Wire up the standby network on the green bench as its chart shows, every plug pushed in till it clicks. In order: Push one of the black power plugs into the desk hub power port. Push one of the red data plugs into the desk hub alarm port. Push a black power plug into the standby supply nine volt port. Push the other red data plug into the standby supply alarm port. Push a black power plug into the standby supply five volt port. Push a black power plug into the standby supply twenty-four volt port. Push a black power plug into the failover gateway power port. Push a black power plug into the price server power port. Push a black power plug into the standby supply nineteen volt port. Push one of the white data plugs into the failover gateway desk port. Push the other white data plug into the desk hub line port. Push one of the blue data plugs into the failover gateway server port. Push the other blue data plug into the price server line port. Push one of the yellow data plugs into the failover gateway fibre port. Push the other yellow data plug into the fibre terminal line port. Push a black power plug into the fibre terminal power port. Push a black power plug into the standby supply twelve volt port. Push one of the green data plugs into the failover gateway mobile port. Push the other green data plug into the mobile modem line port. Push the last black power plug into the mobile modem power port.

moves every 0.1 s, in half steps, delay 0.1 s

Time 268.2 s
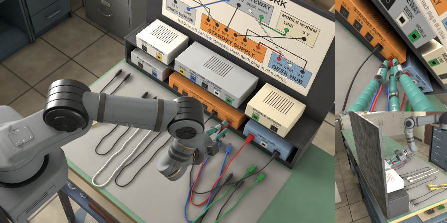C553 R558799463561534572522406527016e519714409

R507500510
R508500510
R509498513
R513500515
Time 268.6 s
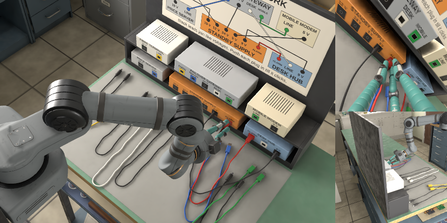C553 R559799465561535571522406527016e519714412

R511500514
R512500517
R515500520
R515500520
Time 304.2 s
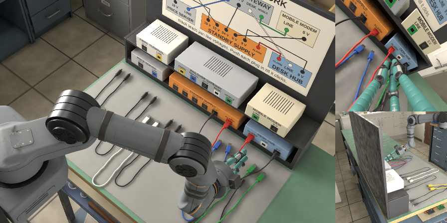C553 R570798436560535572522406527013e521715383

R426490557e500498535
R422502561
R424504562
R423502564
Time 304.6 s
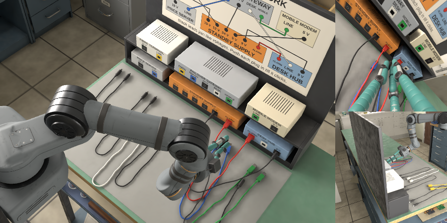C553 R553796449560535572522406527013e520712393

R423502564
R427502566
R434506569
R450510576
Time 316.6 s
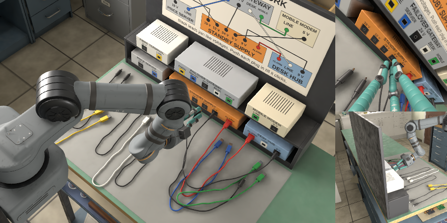C553 R536799478559534573521406527014e511718427

R513500519500502500500
R509500513
R507498508
R507498508
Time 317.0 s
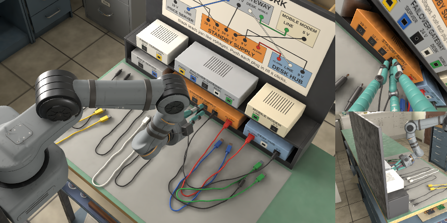C553 R538800481560534572522406526014e510717430

R508500510
R510500511
R511500514
R514500517
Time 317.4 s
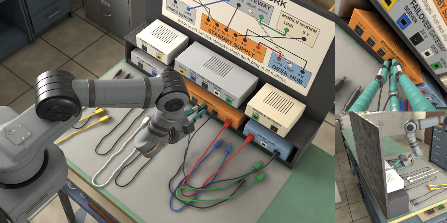C553 R539799482560535572522406527014e510716432

R518500519
R519502522
R514500517
hold
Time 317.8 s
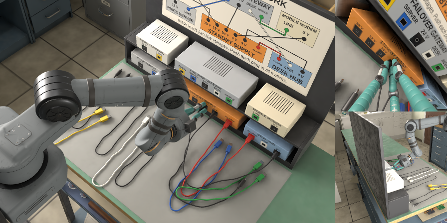C553 R540799483560536572523407527013e509715434

hold
hold
R508500510
R503500503
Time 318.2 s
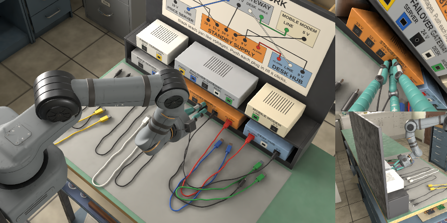C553 R540799483560536572523407527013e509715434

R500500500
R497500497
hold
hold
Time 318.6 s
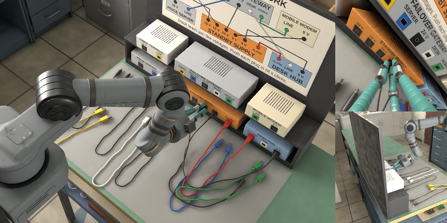C553 R540799483560534572522406526013e509716433

hold
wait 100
R497500497500500500511
hold
hold
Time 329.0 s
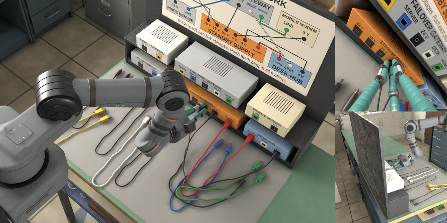C553 R540799483560534572521406526017e509717433

hold
R498498495
R486492483
R474484466
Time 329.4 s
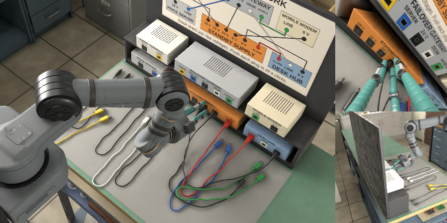C553 R539799483560534572521406526025e510716432

R462482452
R458484448
R463492455
R473498468
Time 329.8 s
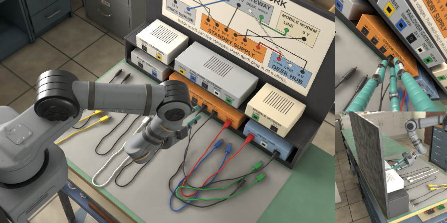C553 R532796474560535572522406527025e511716422

R486500483
hold
hold
hold
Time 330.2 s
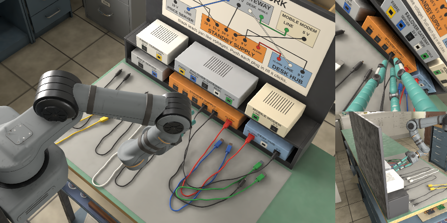C553 R528795469560534572522406526025e512717415

B500504500
B500514500
B500529500
B500542500
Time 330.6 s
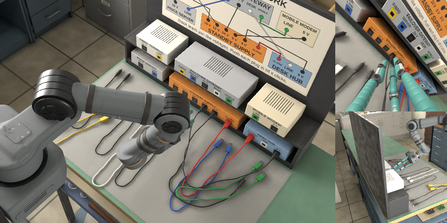C553 R525796472560534573522406526025e507717419

B500552501
B499559501
B499561500
B500559500
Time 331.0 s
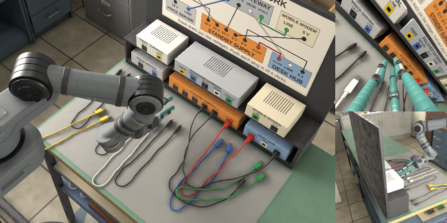C553 R505795488560534573521406526025e488717434

B500554501
B500545501
B500533500
R503500497 B500519500
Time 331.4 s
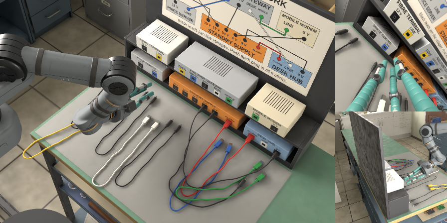C553 R490795501560534572521406527025e475717445

hold
hold
hold
hold
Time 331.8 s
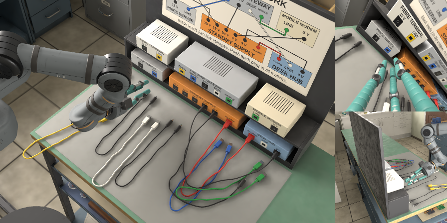C553 R489795502560534572522406526025e471717449

hold
hold
hold
hold
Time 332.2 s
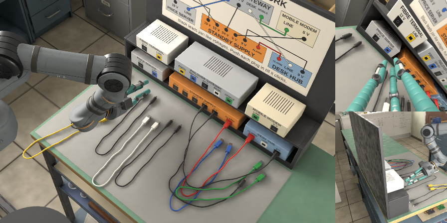C553 R488795502560534573521406526025e472717448

R505500478
R514500456
R523500431
R526500419500498500500
